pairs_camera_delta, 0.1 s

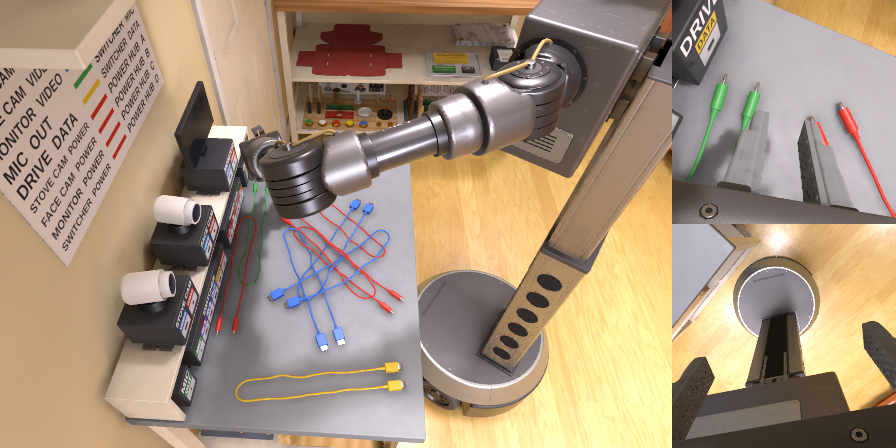R 349 -552 967, 1 63 78, 60 -63 50, 110. L -160 -132 1178, -5 2 100, 99 -9 5, 23. Base. Camera 924, -1 -63 -78

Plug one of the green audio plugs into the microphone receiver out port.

R: position x=+0 y=+0 z=+0 | L: position x=-22 y=+18 z=+26 rotation rx=+2.0 ry=-5.1 rz=-4.9 | base forward=+0 left=+0 turn_left=+0.0
